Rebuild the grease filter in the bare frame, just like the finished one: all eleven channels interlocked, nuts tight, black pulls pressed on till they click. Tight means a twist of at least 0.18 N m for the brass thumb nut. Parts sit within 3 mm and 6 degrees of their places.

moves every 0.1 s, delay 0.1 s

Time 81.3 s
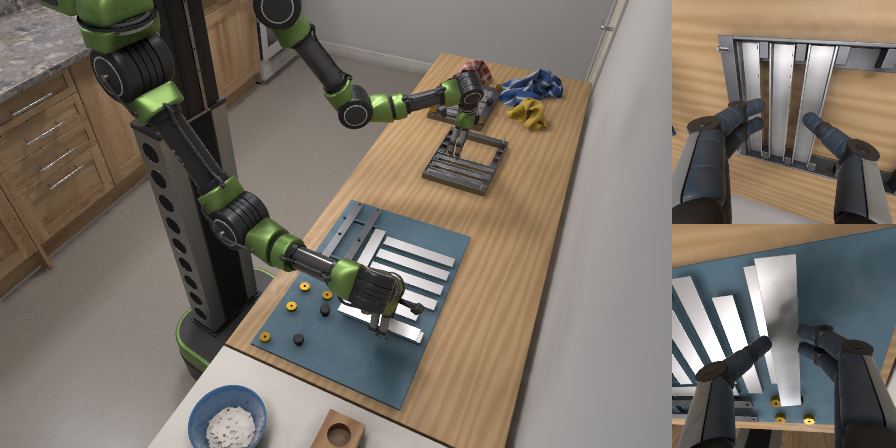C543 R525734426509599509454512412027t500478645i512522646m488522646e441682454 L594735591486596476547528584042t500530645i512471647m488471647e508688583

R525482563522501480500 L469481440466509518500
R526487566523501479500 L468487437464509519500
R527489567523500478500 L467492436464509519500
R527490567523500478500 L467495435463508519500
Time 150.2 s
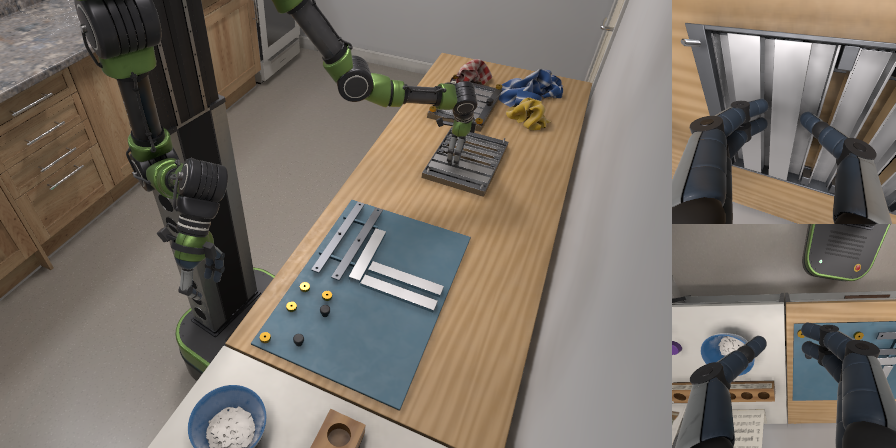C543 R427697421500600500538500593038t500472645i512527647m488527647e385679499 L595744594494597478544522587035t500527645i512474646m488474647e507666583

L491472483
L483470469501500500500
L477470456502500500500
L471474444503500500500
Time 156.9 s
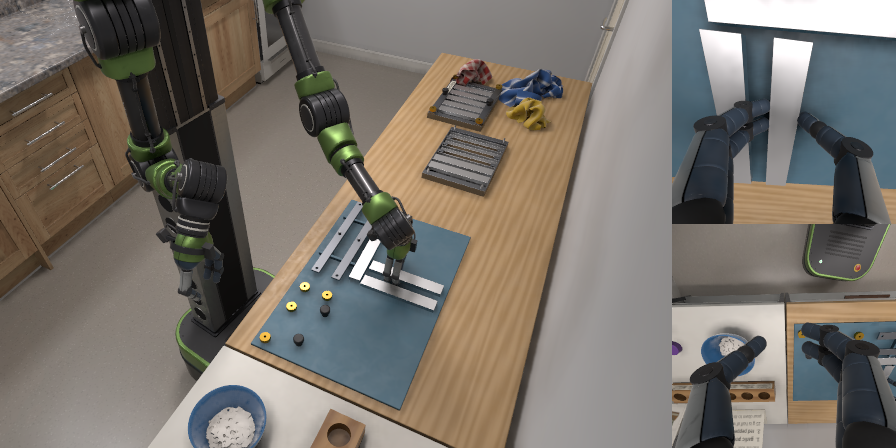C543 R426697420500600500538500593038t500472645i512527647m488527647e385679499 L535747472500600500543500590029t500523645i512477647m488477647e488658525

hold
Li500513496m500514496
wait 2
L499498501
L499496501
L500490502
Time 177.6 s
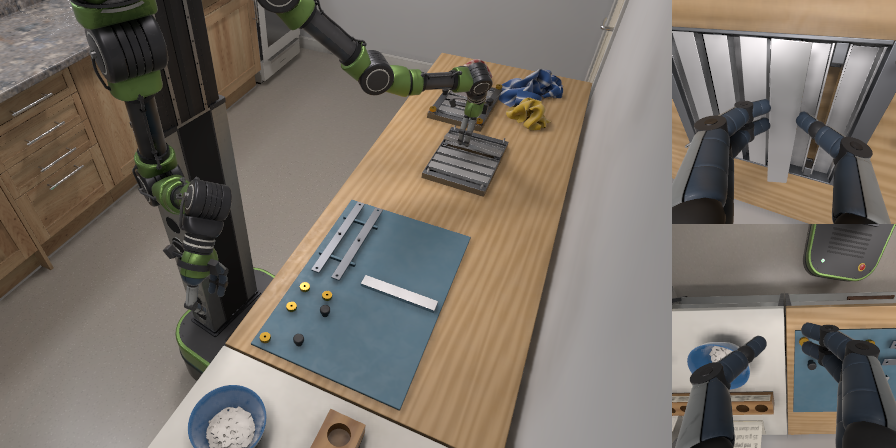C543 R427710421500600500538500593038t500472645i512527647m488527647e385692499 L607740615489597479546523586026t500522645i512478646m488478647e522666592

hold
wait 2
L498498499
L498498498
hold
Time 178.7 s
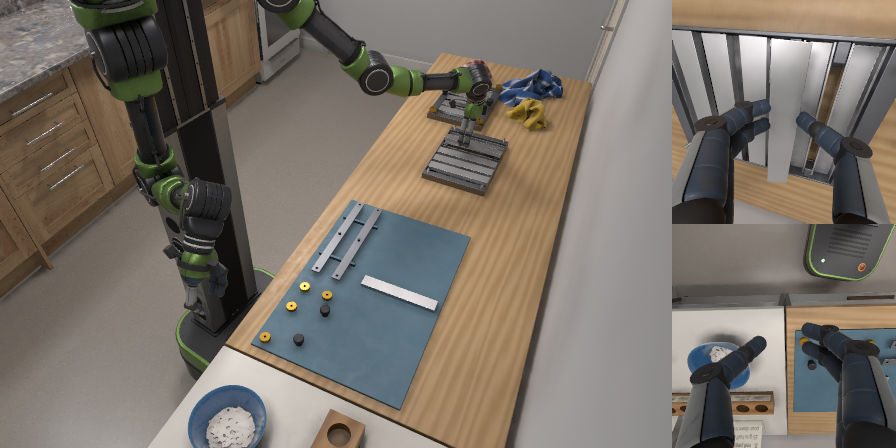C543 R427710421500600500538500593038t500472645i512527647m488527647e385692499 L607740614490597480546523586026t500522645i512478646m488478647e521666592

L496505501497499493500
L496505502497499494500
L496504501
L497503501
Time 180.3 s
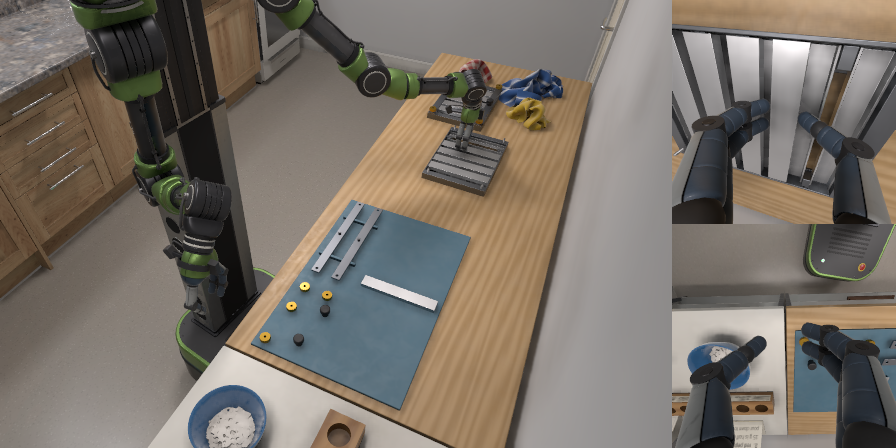C543 R427710421500600500538500593038t500472645i512527647m488527647e385692499 L606745615493597478545523586032t500525645i512476646m488475647e520668593

Lt500502500
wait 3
L499497500
L499495500
L499489499
L499483497499499500500t500502500i500498500m500499500
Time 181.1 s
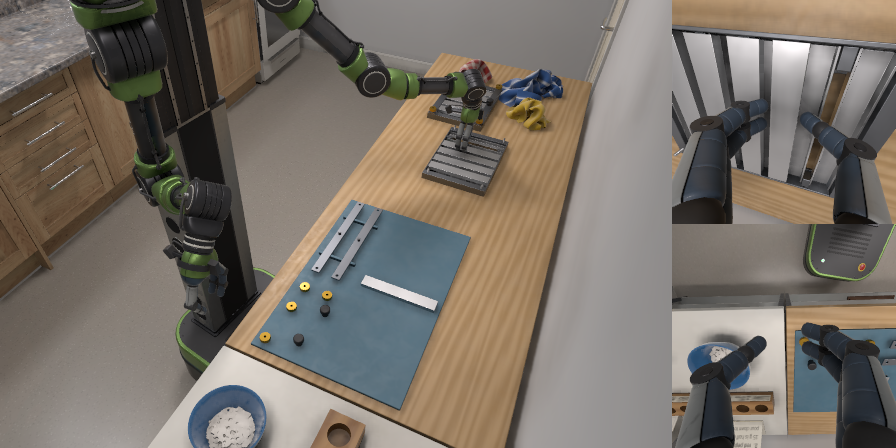C543 R427710421500600500538500593038t500472645i512527647m488527647e385692499 L606745615493597478545523586035t500527645i512474646m488474647e519668593

L500477490498497500500
L502473480496493499500
L504472465492488499500m500499500
L507473451489483498500
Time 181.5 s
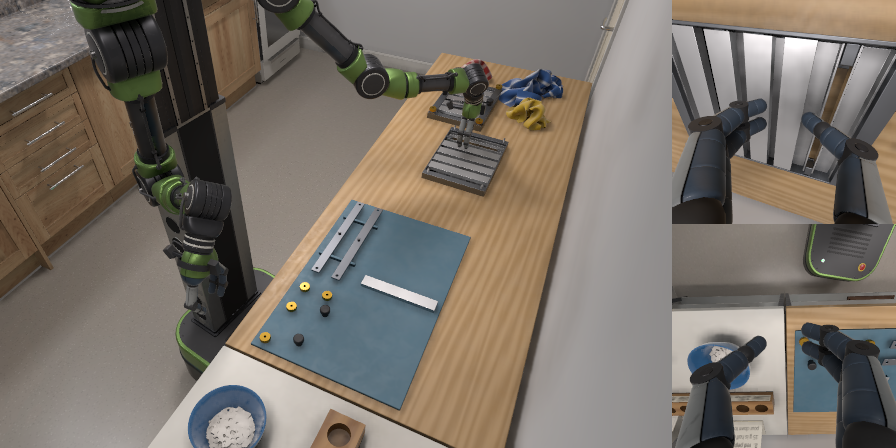C543 R427710421500600500538500593038t500472645i512527647m488527647e385692499 L606739613494597477543524587038t500529645i512473646m488473647e518669592

L508474439486479498500
L509477431485476499500
L508479427484473500500
L507482425484471501500
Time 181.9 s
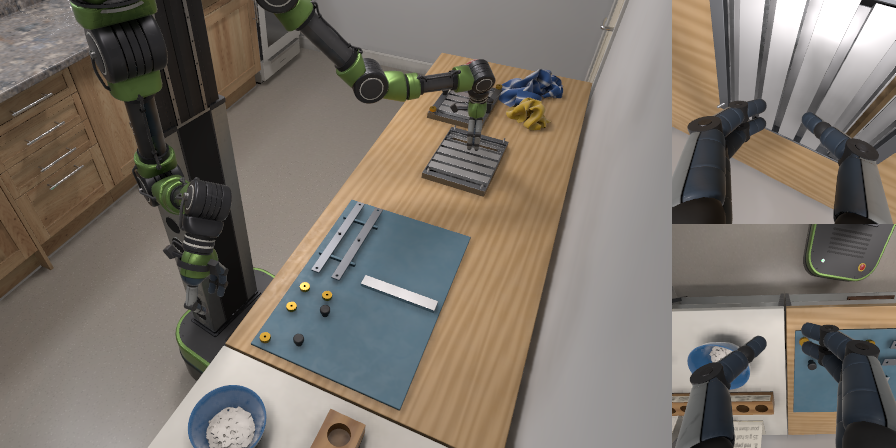C543 R427710421500600500538500593038t500472645i512527647m488527647e385692499 L610731593503592462522536590039t500529645i512473646m488473647e518670585

L506485424484469502500
L505488422485468503500
L503492421485466504500
L501495421486465505500
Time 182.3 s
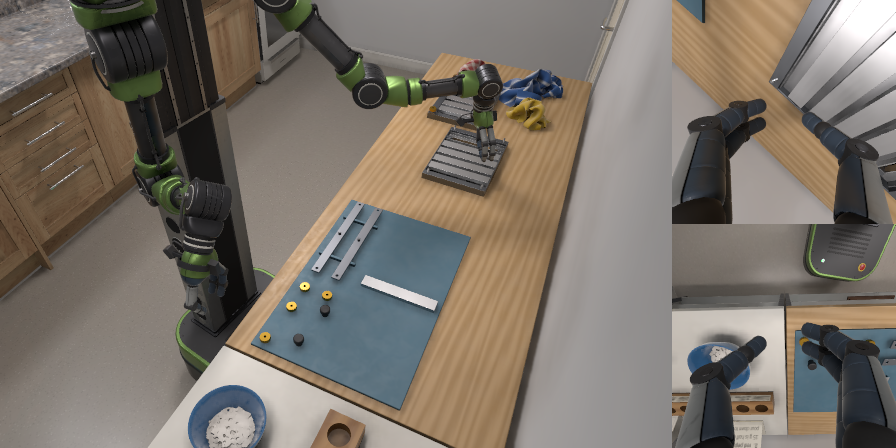C543 R427710421500600500538500593038t500472645i512527647m488527647e385692499 L612727572515586452496549587039t500529645i512473646m488473647e518671580

L499497421487463506500
L496498421488462507500
L493498423490460507500
L489499425491460508500
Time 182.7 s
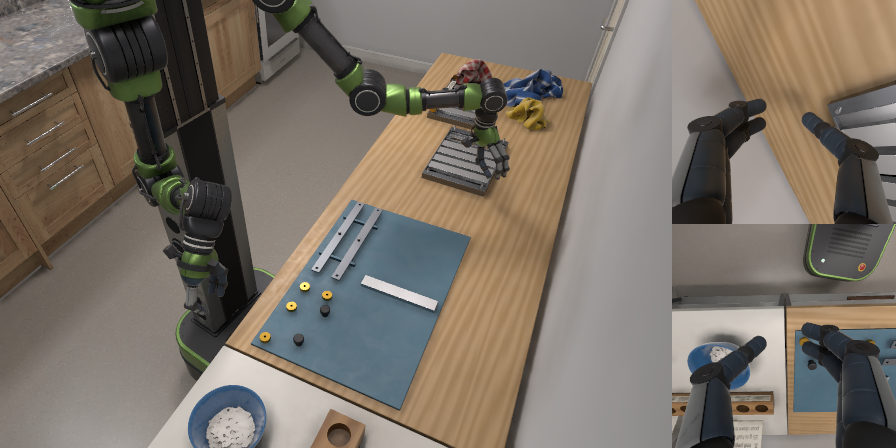C543 R427710421500600500538500593038t500472645i512527647m488527647e385692499 L613725547530580449462559571039t500529645i512473646m488473647e517671572

L485499427492459509500
L481500429492459510500
L477500432493459510500
L473500434493459510500
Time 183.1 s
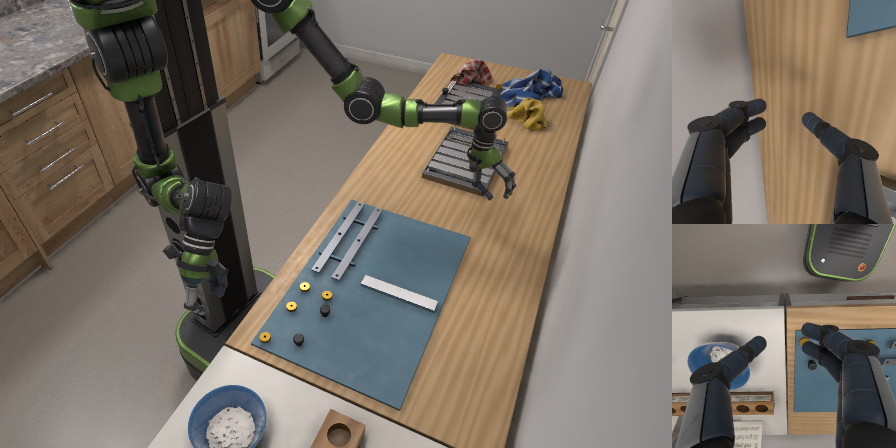C543 R426710421500600500538500593038t500472645i512527647m488527647e385692499 L610725524544579458432560542039t500529645i512473646m488473647e514672563

L469501437494459511500
L464501438494459512500
L460501440494460513500
L455501441494460514500
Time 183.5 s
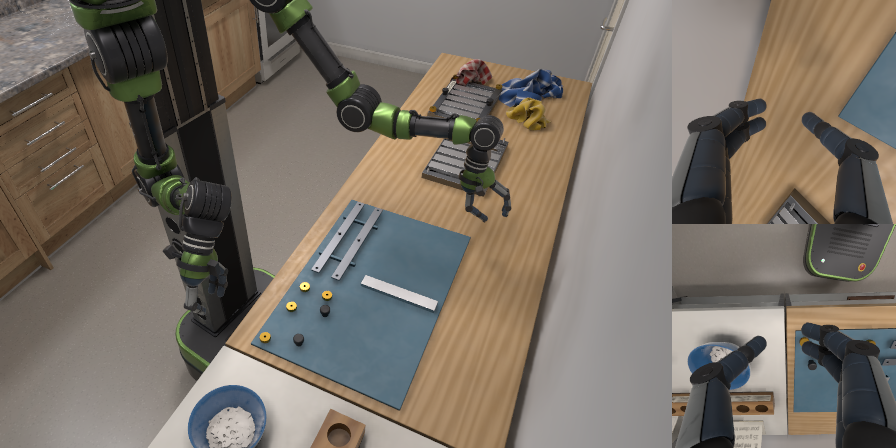C543 R426710421500600500538500593038t500472645i512527647m488527647e385692499 L602726504550582473415553503039t500529645i512473646m488473647e510673554

L450502443494461515500
L446502445495461516500
L442502447495463517500
L440502448495464518500
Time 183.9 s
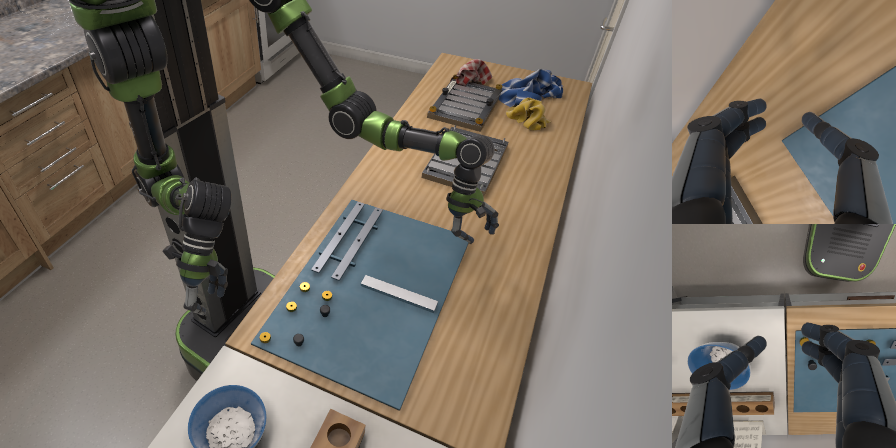C543 R426710421500600500538500593038t500472645i512527647m488527647e385692499 L588727486545589489415539464039t500529645i512473646m488473647e505673546

L438504451495466519500
L436505453495468519500
L435508456496470520500
L435511458496472520500
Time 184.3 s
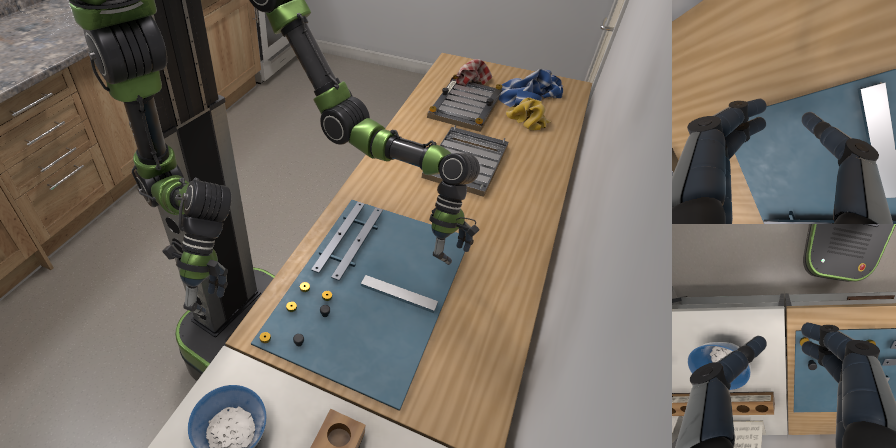C543 R426710421500600500538500593038t500472645i512527647m488527647e385692499 L566728468527596500431519430039t500529645i512473646m488473647e499674539

L440516462497475519500
L446520468497479517500
L458522476498484514500
L469522484498489510500
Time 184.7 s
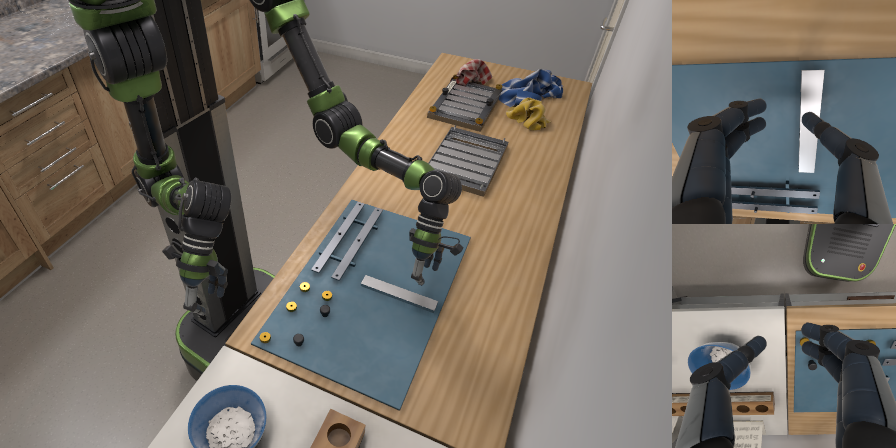C543 R426710421500600500538500593038t500472645i512527647m488527647e385692499 L550733458509600501448506415039t500529645i512473646m488473647e495674536

L482518491
L491513496499497503500
hold
L499503501
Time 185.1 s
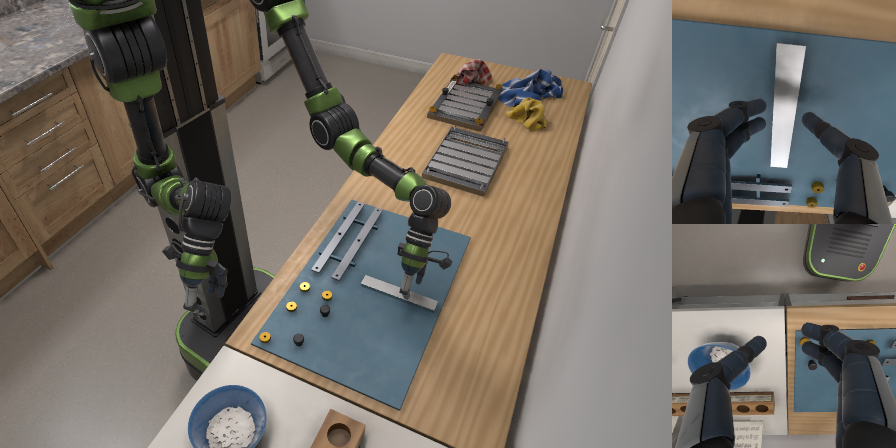C543 R426710421500600500538500593038t500472645i512527647m488527647e385692499 L542739453501600501456501410039t500529645i512473646m488473647e494674535

hold
hold
hold
hold
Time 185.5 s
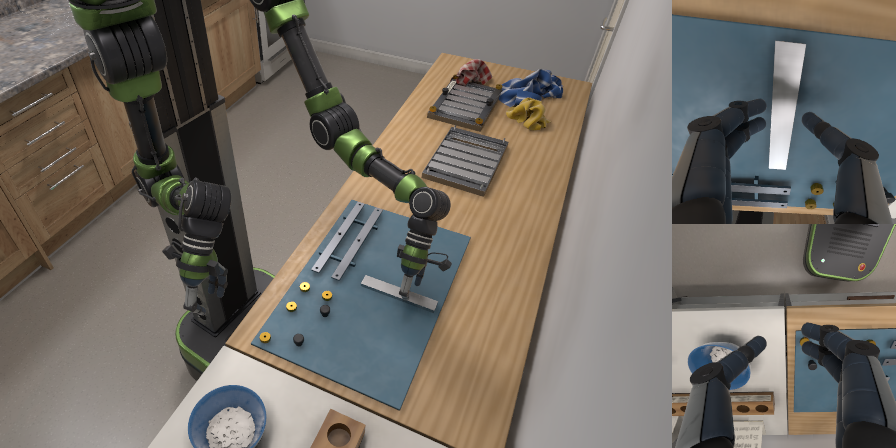C543 R426710421500600500538500593038t500472645i512527647m488527647e385692499 L541740453500600500457500410039t500529645i512473646m488473647e494674535

hold
hold
L500500502
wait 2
L500502502
L500505502
L500511501
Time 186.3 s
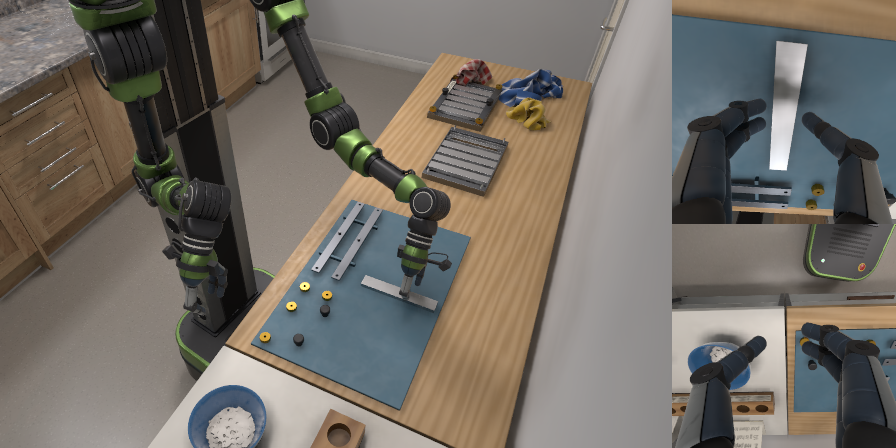C543 R426710421500600500538500593038t500472645i512527647m488527647e385692499 L542741453500600500457500410039t500529645i512473646m488473647e494674535

L501515501
L501516500
L500514501
L500510501499500500500
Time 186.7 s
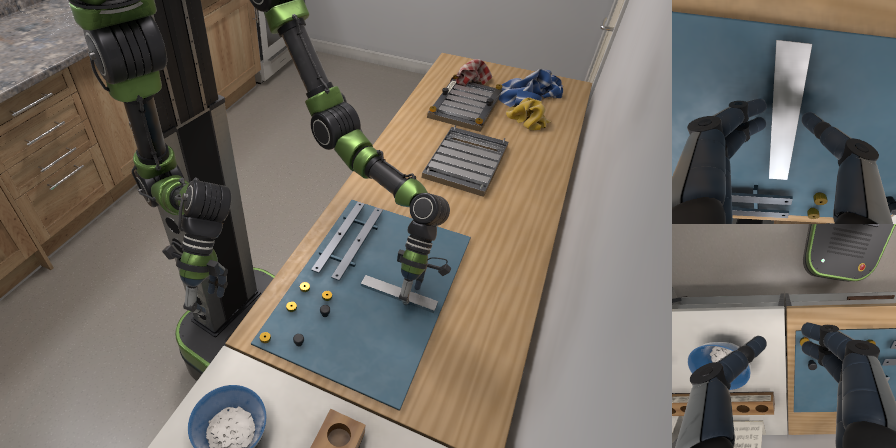C543 R426710421500600500538500593038t500472645i512527647m488527647e385692499 L542745453500600501456501410039t500529645i512473646m488473647e495673534

L499506501
L500503501
hold
hold
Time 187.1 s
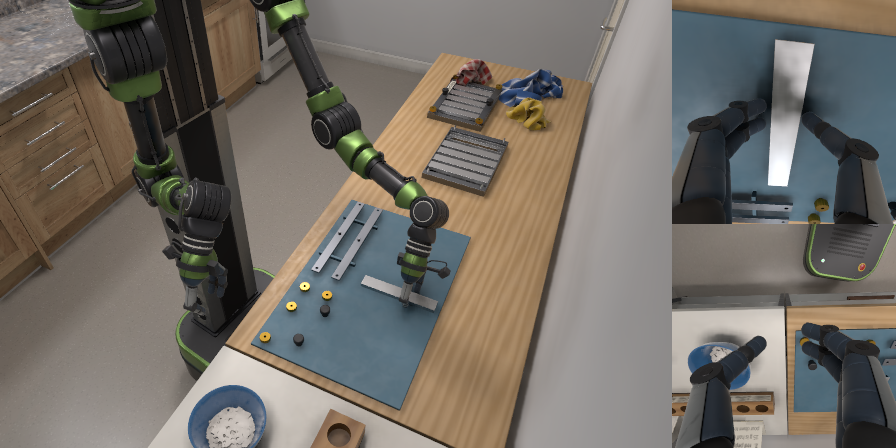C543 R426710421500600500538500593038t500472645i512527647m488527647e385692499 L542747453500600500457500410039t500529645i512473646m488472647e495673534

Lt500496500i500504500m500504500
Lt500495500m500505500
L499501501i500505500
Lt500495500i500505500m500505500
Lt500495500m500505500
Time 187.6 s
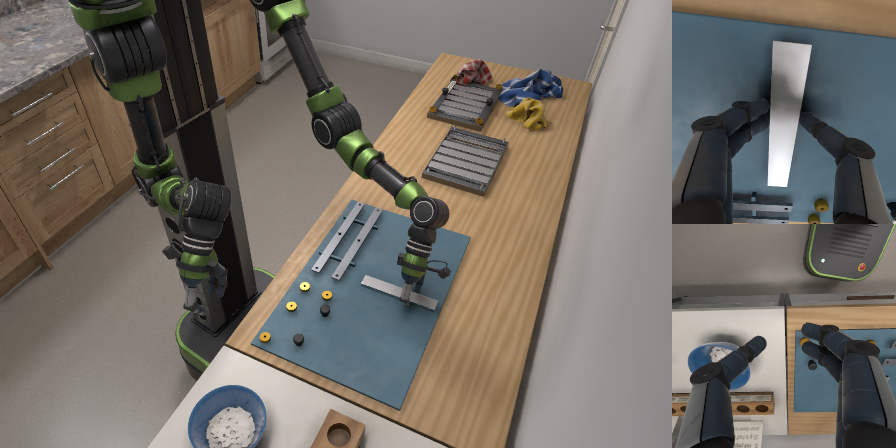C543 R426710421500600500538500593038t500472645i512527647m488527647e385692499 L542747453500600500457500410032t500525645i512476646m488476647e495673534

Lt500501500i500499500m500505500
Lt500497499i500503499m500503499
Lt500490497i500508498m500507498
Lt500483494i500512496m500511496
Li500512496m500511496
Lt500484494i500512496m500512496
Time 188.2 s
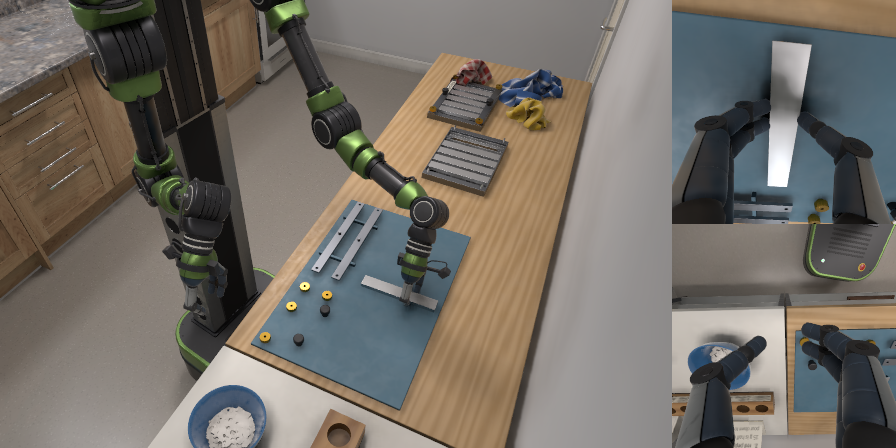C543 R426710421500600500538500593038t500472645i512527647m488527647e385692499 L542747453500600500457500410027t500523645i512478646m488478646e495673534

hold
Lt500485495
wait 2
L499499501
L499496501
L499490502
L502482503500501499500
L509473507500504497500
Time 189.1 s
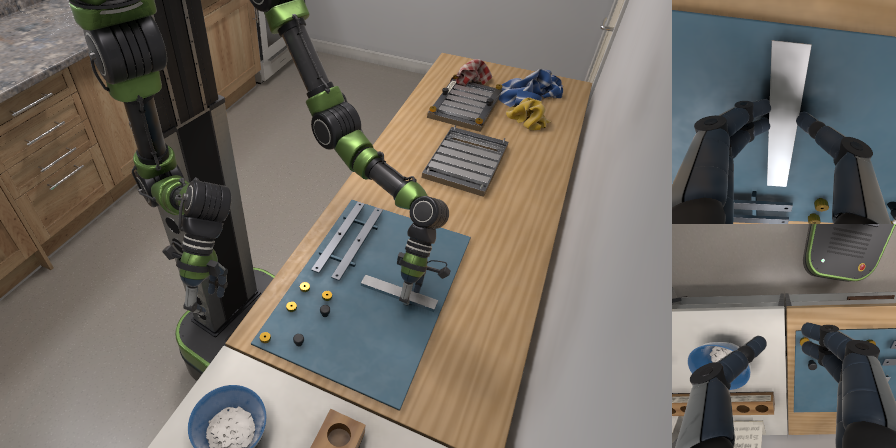C543 R426710421500600500538500593038t500472645i512527647m488527647e385692499 L542747453500600500456500410026t500522645i512478646m488478646e495673534

L518467512501507494500
L531463520501512490500
L542463527502516487500
L552464534503520484500
